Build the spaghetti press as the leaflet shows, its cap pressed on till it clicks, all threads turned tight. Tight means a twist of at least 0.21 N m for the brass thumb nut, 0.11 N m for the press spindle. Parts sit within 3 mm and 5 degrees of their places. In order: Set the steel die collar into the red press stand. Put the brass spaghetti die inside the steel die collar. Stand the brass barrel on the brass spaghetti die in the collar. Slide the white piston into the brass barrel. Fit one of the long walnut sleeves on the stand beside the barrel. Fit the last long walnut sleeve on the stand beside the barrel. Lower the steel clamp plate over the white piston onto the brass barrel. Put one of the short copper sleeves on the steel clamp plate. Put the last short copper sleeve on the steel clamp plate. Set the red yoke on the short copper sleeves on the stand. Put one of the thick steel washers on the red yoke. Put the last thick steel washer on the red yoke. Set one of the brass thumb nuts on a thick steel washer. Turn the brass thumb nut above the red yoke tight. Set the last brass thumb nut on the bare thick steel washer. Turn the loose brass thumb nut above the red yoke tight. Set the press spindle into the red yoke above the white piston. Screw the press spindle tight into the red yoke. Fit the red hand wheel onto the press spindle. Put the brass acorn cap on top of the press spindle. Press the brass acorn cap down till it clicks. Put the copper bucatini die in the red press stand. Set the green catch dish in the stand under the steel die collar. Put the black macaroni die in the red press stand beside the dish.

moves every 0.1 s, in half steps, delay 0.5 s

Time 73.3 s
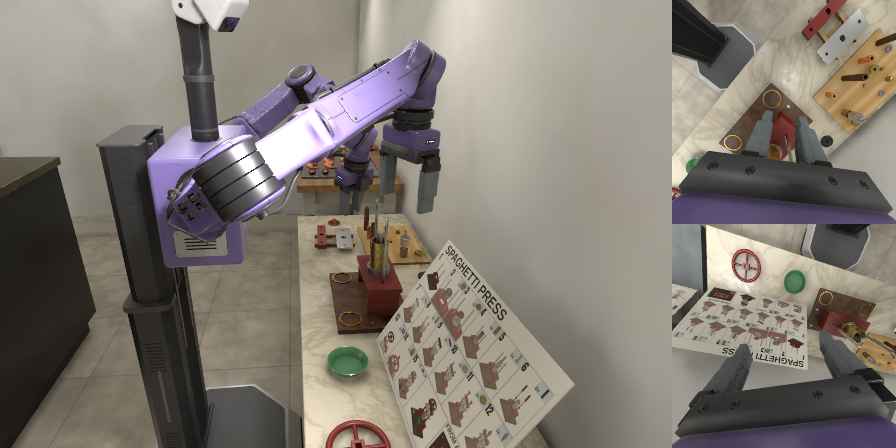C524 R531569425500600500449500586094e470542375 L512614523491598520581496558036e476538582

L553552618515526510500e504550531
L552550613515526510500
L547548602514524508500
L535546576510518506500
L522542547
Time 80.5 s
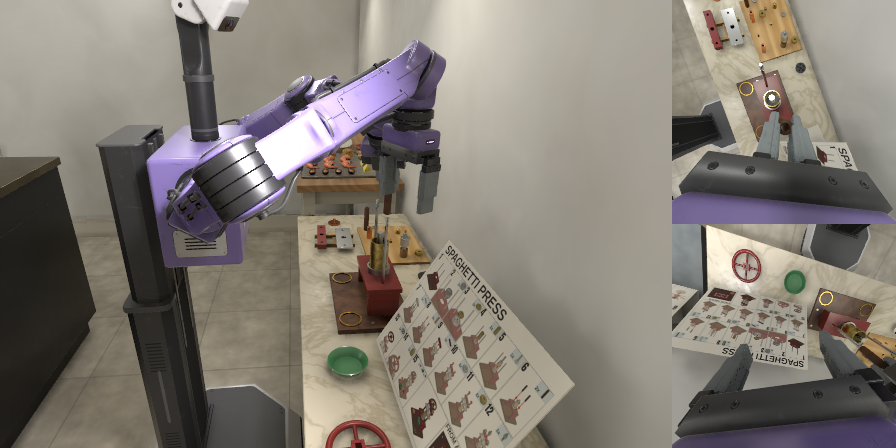C524 R531569425500600500449500586094e470542374 L531581478518590540591500459016e480539529

hold
hold
hold
L500502500
L501506503498500499500
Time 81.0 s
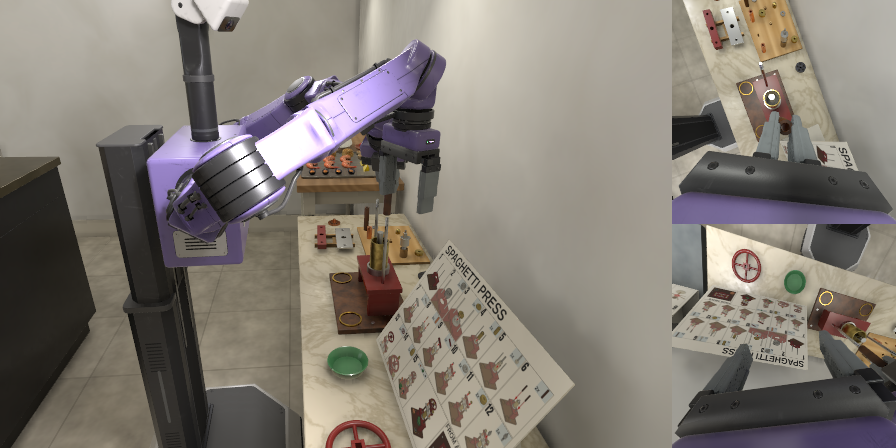C524 R531569425500600500449500586094e470542374 L531581478518590540591500459016e481539529

L501510503
L501512503
L500514500
L500514500
hold
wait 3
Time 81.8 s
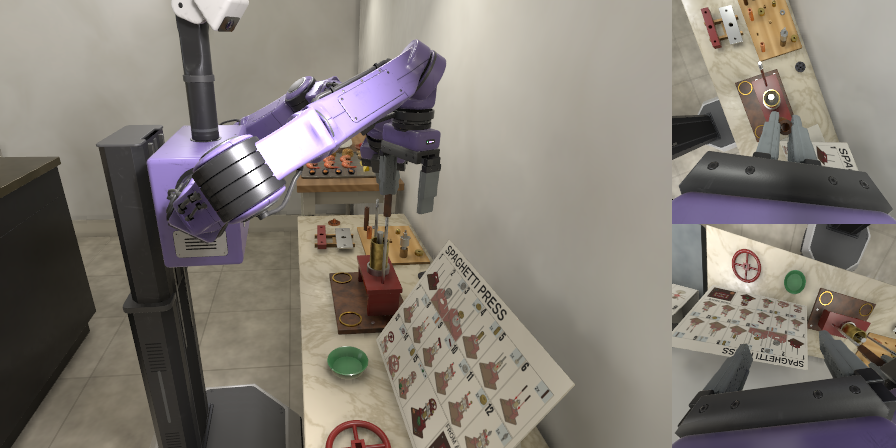C524 R531569425500600500449500586094e470542374 L531582478518590540591500459016e481539530

L500516500
L500534500
L500558500
L500574500e523534512
L499586502e526542514
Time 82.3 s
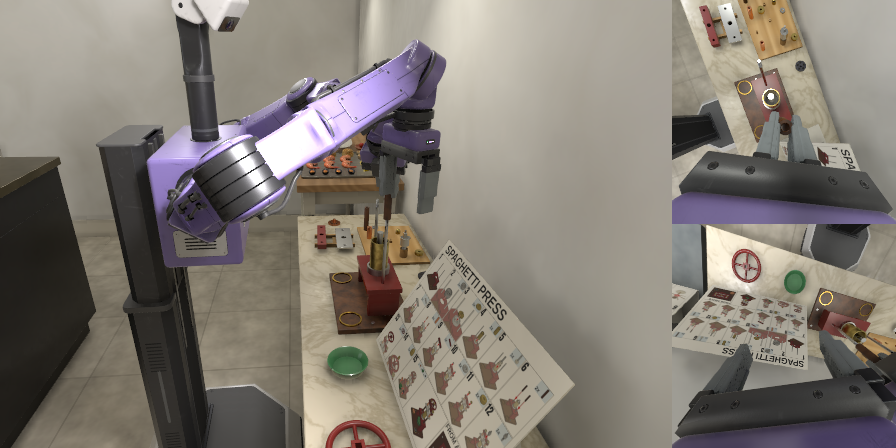C524 R531569425500600500449500586094e470542374 L531584478518590540591500459016e482540531

L499590502
L499592502
L500592500
L498592499e520546503
L500592500e520550503
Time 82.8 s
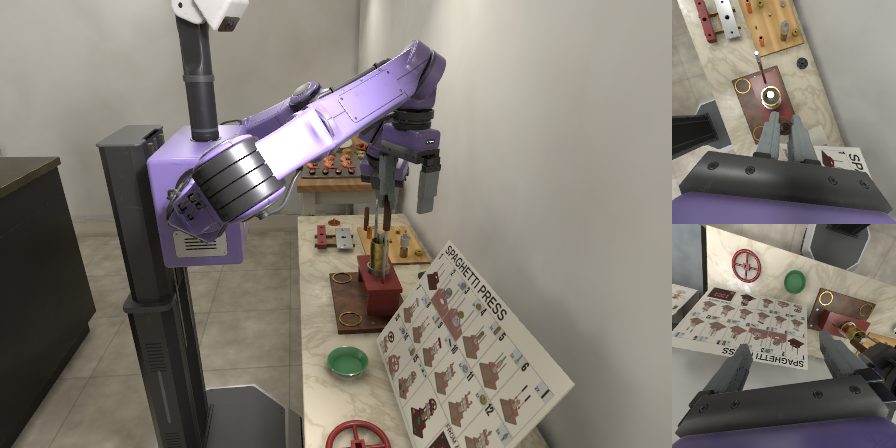C524 R531569425500600500449500586094e470542374 L531594478518590540591500459016e485544532

L498592499e518552502
L500590500e514548500
L500580500e511544497
L500564500
L498540499
